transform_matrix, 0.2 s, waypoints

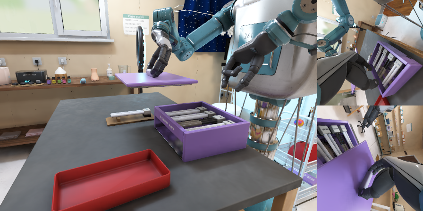R 554 -18 1037, 48 -1 -87, 1 100 0, 64, tips 16 8 125, 21 87 125, 4 87 125. L 397 176 1013, 49 -1 -87, 1 100 0, 20, tips 15 -22 124, 15 -71 125, 6 -44 74. Base. Camera 752 540 1100, -35 -89 -30, -93 37 0
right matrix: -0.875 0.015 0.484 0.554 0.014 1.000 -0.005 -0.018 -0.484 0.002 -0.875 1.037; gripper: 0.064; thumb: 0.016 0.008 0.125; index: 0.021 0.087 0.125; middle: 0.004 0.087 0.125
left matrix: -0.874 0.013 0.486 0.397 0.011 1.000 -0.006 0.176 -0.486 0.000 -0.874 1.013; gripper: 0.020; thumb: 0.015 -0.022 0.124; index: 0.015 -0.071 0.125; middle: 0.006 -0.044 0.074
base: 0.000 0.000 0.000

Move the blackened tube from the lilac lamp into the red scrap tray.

right matrix: -0.874 0.017 0.486 0.591 0.015 1.000 -0.008 -0.051 -0.486 0.001 -0.874 1.056; gripper: 0.049; thumb: 0.017 0.042 0.118; index: 0.021 0.062 0.122; middle: 0.004 0.075 0.123
left matrix: -0.873 0.020 0.487 0.384 0.018 1.000 -0.010 0.133 -0.487 0.000 -0.874 0.987
